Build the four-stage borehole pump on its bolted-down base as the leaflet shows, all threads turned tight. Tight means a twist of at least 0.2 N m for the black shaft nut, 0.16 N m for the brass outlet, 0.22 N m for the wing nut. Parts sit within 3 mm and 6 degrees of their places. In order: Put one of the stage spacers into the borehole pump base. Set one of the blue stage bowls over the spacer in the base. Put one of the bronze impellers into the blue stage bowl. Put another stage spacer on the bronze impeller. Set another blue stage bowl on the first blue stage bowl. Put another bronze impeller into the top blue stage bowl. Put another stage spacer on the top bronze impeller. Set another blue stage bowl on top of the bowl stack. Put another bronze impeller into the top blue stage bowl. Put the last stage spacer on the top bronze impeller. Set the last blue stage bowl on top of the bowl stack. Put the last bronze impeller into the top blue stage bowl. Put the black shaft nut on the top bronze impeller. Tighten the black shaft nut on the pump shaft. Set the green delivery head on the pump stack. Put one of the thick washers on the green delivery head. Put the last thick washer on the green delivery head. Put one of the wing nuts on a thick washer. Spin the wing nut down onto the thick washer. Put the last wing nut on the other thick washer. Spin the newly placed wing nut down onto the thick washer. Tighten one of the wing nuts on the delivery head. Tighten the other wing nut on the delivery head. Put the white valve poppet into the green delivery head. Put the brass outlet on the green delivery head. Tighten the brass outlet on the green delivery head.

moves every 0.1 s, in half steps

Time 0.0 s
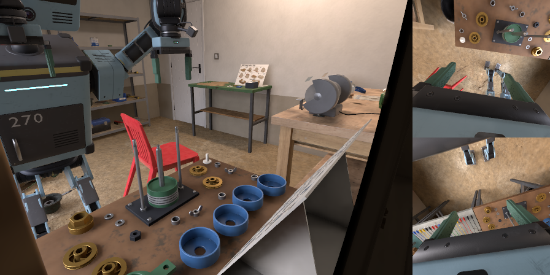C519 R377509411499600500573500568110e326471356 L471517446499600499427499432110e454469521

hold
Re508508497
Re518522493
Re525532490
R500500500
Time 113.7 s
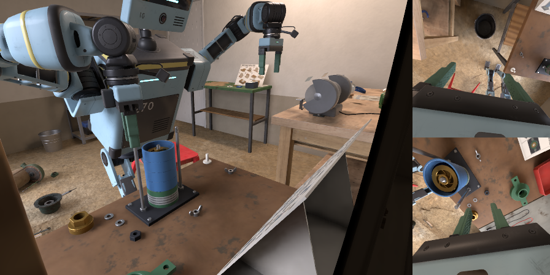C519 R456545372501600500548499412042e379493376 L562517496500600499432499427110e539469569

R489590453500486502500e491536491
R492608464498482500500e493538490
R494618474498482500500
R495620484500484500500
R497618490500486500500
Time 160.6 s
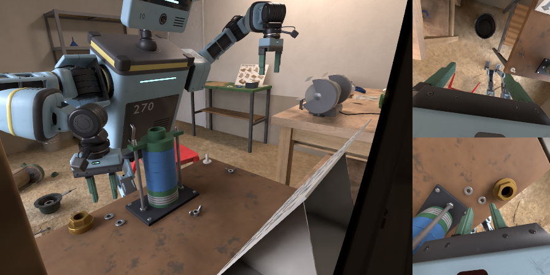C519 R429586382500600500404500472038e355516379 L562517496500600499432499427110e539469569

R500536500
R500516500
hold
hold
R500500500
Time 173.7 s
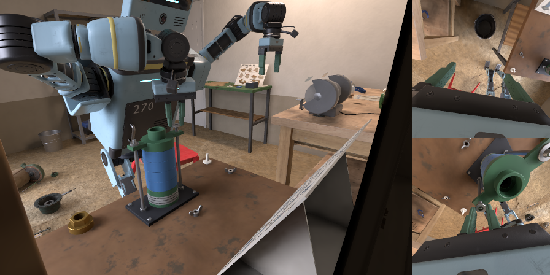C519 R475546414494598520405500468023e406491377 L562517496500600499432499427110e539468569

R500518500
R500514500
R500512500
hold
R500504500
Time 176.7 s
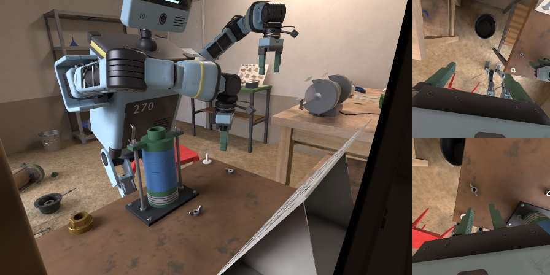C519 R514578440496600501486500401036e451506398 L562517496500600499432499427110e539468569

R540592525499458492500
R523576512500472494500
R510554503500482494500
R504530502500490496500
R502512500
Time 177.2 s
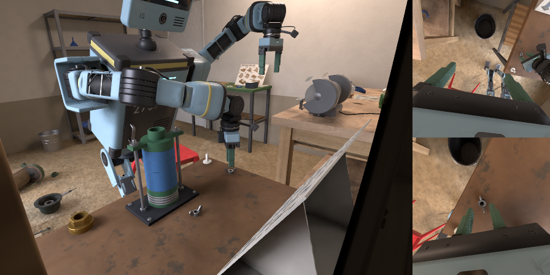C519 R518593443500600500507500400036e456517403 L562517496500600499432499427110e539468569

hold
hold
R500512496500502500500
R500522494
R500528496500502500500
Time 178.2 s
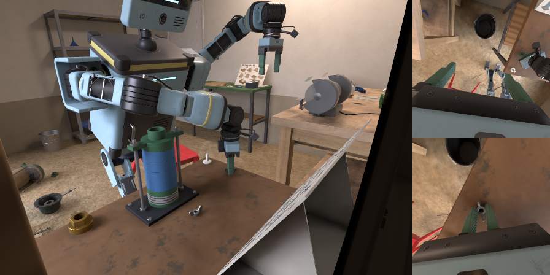C519 R518601442500600500505500400019e456522403 L562517496500600499432499427110e539468569

hold
R500498500
R500484500500498500500
R498460500500496500500
R492426495500486500500
R483398487500474500500
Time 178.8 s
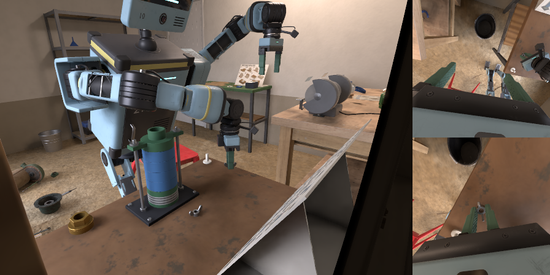C519 R518593442500600500510500401019e455517402 L562517496500600499432499427110e539468569

R468386478500464502500e464426468
R454386469500458502500e451428461
R441392462500452502500
R431400455500448502500
R424408447500446502500
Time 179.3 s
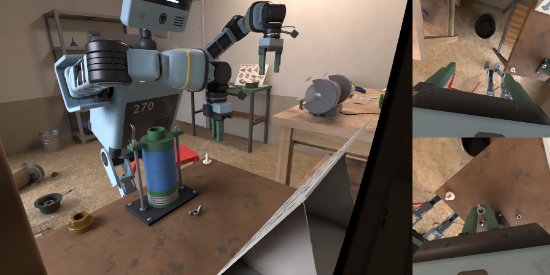C519 R505563433500600500549500413019e441500391 L562517496499600499432499427110e539468569

R418414442500448502500
R412422440498452502500
R412430440498454502500
R420442447500464502500
R433452455500474502500e422488477
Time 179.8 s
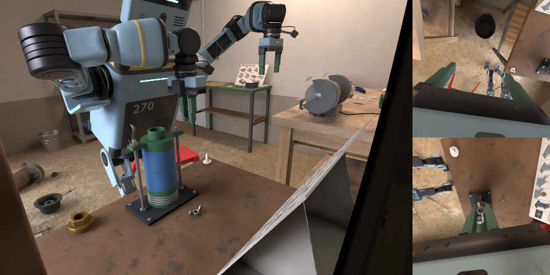C519 R482543418501600500580499441019e416494379 L562517496500600499432499427110e539468569

R454466467500484502500e447490488
R473482482500492502500e470494494
R487492491
hold
hold
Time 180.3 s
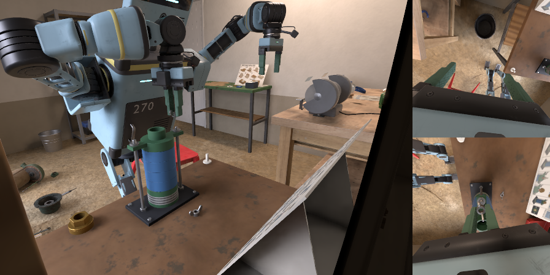C519 R475538413500600500585500447019e408493377 L562517496500600499432499427110e539468569

hold
R502510500
R502522500
R500530498
R500532498
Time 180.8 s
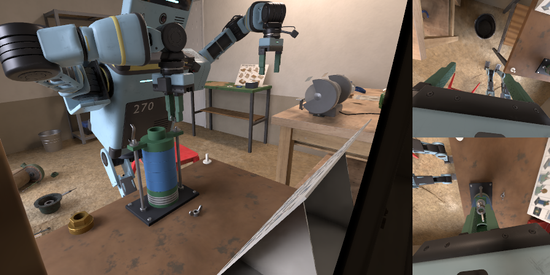C519 R475543413500600500585500447019e408495377 L562517496500600499432499427110e539468569

R500526500
R500518500
R500512500
R500510500
hold
R500506500
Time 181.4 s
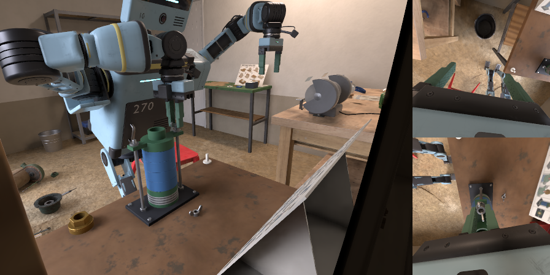C519 R475546413500600500585500447019e408497376 L562517496500600499432499427110e539468569

hold
hold
R500506500502548500500
R500506500502598500500e494486502
R500506500502620500500
R500506500500622500500
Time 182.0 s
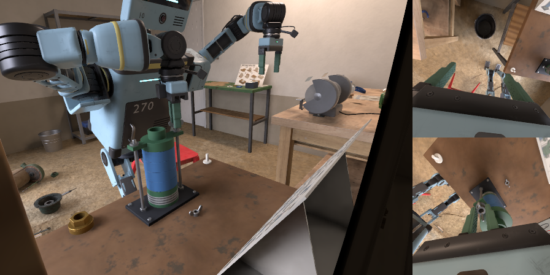C519 R475546413500600501533500405019e408494377 L562517496500600499432499427110e539468569

R500506500500622500500e498482506
R500506500502622500500
R500506500502620500500e494478506
R500506500502612500500
R500506500500574500500
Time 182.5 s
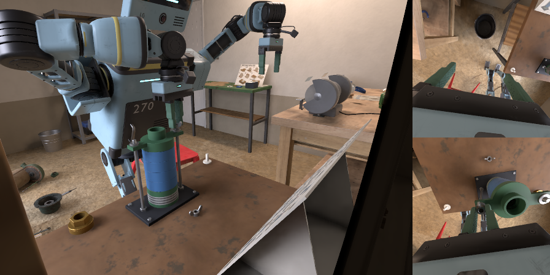C519 R475546413501600500440501420019e407489378 L562517496500600499432499427110e539468569

R500506500500528500500
hold
hold
R500500500
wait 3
R500500500500500500510
R500500500500500500508
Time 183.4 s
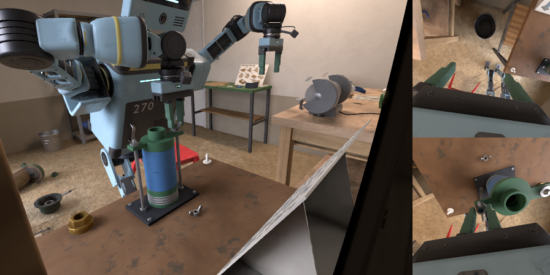C519 R475546413501600500430500428029e407489378 L562517496500600499432499427110e539468569

hold
hold
R502498502500500500517
R508490505
R509484515
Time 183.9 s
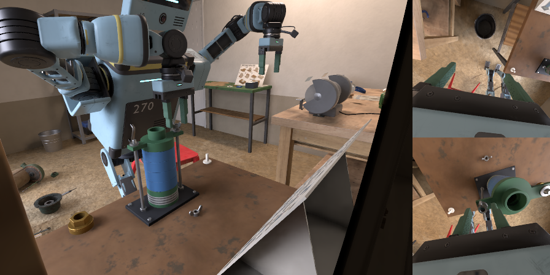C519 R476545414501600500430500428044e407488379 L562517496500600499432499427110e539468569

R498490532
R491498541
R499502540
R516502531
R531500518
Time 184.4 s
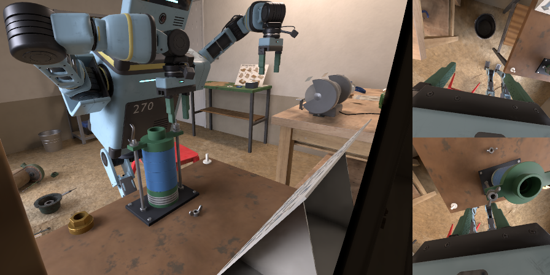C519 R477544423500600500430500428044e412486381 L561517496500600499432499427110e539468569

R540500499
R539500479
R532500464
R521500454
R505502456
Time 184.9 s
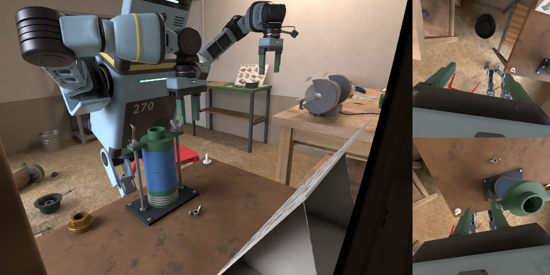C519 R485544416500600500430501428044e417488382 L562517496500600499432499427110e539468569

R486502465e471500490
R470502478
R462500497
R461502517
R466500534
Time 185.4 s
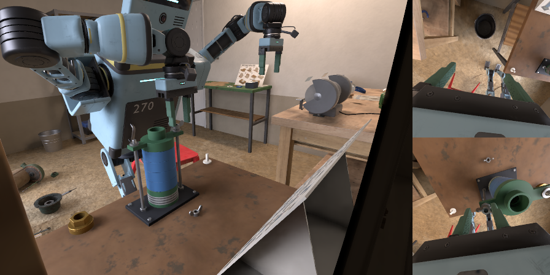C519 R477545414501600500430501428044e409488379 L562517496499600499432499427110e539468569

R477500544
R493500547
R513500537
R528500522
R538500505
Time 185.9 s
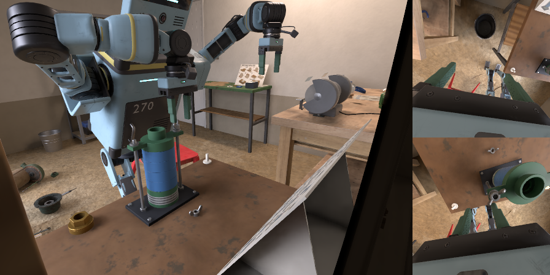C519 R479545423500600500430500428044e413486381 L562517496500600499432499427110e539468569

R541500485
R536500467
R525500456
R509502455e485504493
R489502461e475502492
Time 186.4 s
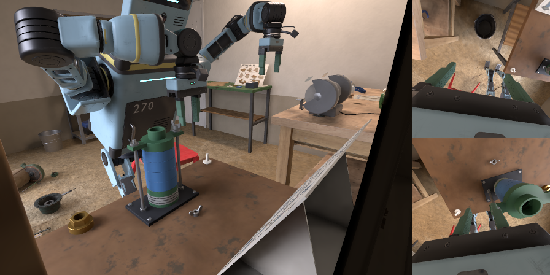C519 R485545414500600501430501428043e416488381 L562517496500600499432499427110e539468569

R474500474e467500490
R463500493
R461500513
R464500531
R473500542
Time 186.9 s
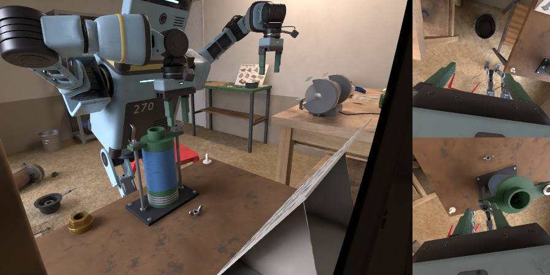C519 R476545416501600500430501428044e409487379 L562517496500600499432499427110e539468569

R489500547
R507500540
R524500526
R537500509
R541500489
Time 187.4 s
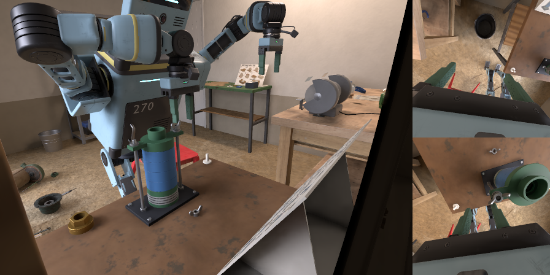C519 R481545423500600500430500428044e415486382 L562517496500600499432499427110e539468569

R536502471
R527502458
R513500455
R495500458
R478502471e469500490
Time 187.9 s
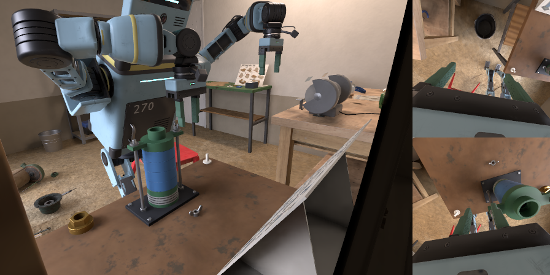C519 R484545413501600501430501428043e415489381 L562517496500600499432499427110e539468569

R465502488
R460500507
R462500525
R471500538
R483500547
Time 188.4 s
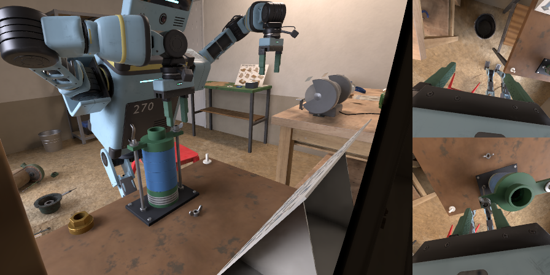C519 R476545418501600500430500428044e409488379 L562517496500600499432499427110e539469569

R501500544
R520500533
R533500516
R540502495
R537502483
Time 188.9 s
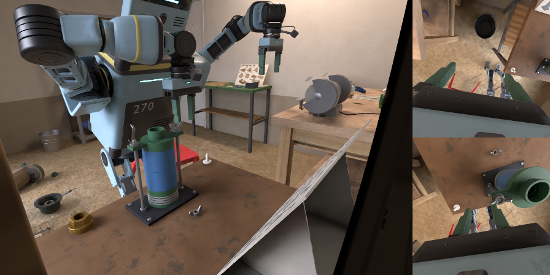C519 R482545422500600500430500428044e416487382 L562517496500600499432499427110e539468569

R521500487
hold
hold
R502482498e496486504
R502466496500502500492e492478507
